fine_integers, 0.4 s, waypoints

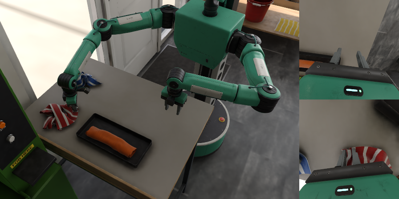R 765 -390 814, 0 -1 -100, 71 71 -1, 19. L 563 111 960, 0 0 -100, -11 99 0, 50. Base. Camera 1279 500 1941, -54 -39 -75, -59 81 0
76537,-39017,81377,12034,29016,-159,1886,56269,11105,96034,1710,-31352,42,5018,0,0,0

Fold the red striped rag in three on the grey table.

76671,-38849,81144,12030,29087,-142,1201,56278,11100,96031,1712,-31280,81,5018,50,0,0
